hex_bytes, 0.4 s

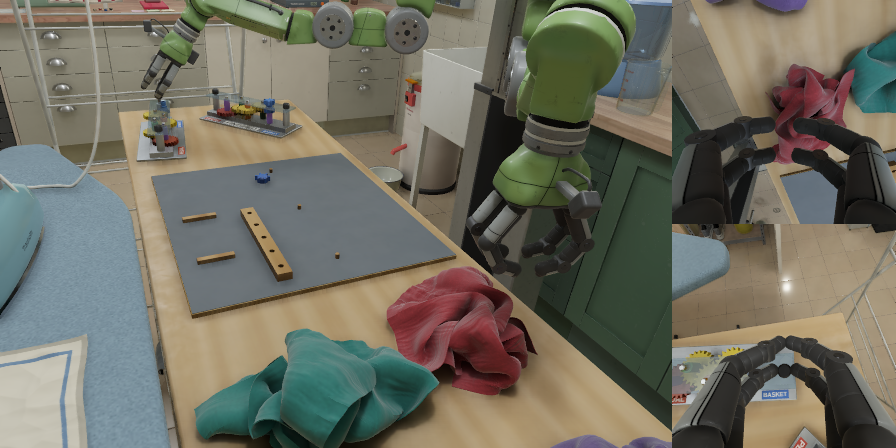R -442 354 1274, -56 81 -15, -25 0 97, 0, tips 18 -5 146, 18 8 146, -18 15 147, -18 -15 147. L 229 330 494, 0 100 0, -100 0 -9, 17, tips 18 16 131, 18 -16 131, -18 -16 130, -18 16 130. Base. Camera 454, 2 49 87, 100 -4 0

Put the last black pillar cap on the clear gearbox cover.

7EE804819800800800FF0800800800800800800800800800800800800800800800800800800DE0800800800800800800800800800800800800800800800
